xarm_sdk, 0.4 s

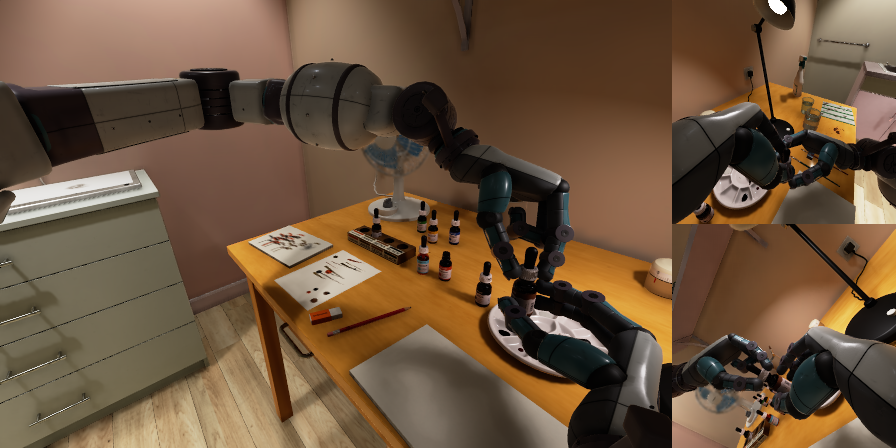R 671 -126 145, 34 94 -1, 94 -34 1, 31, tips 21 32 153, 34 84 154, 9 83 155. L 678 -111 193, -41 -42 -81, -71 70 -1, 5, tips 23 -40 153, 25 -74 155, 9 -56 78. Base. Camera 306 -256 410, 50 77 -40, 82 -57 -7
right.set_servo_cartesian([670.6, -126.3, 145.4, 151.9, -89.3, 98.1])
right.set_gripper_position(222)
right.move_thumb(21.2, 32.1, 152.9)
right.move_index(33.9, 83.5, 154.2)
right.move_middle(9.3, 83.4, 154.6)
left.set_servo_cartesian([677.8, -111.2, 192.5, -179.4, -35.6, -135.1])
left.set_gripper_position(36)
left.move_thumb(22.7, -40.0, 153.4)
left.move_index(24.5, -74.5, 155.1)
left.move_middle(8.9, -56.3, 78.3)
base.move(0.0, 0.0, 0.0)

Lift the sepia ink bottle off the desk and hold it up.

right.set_servo_cartesian([670.4, -125.8, 145.4, 152.0, -89.3, 98.1])
right.set_gripper_position(162)
right.move_thumb(21.3, 36.0, 152.9)
right.move_index(33.8, 79.5, 154.2)
right.move_middle(9.3, 78.4, 154.6)
left.set_gripper_position(0)
left.move_thumb(24.8, -53.8, 149.4)
left.move_index(26.4, -60.3, 150.1)
left.move_middle(8.9, -56.3, 78.2)
base.move(0.1, 0.1, 0.0)
